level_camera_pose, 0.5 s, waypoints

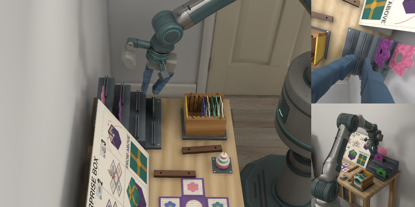R -5 1112 1140, -23 97 0, -97 -23 0, 18. Camera 2122, 2 72 69, 100 -2 0
R499778535477597500403477500018

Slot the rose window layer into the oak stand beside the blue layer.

R464770529463593500407463499018
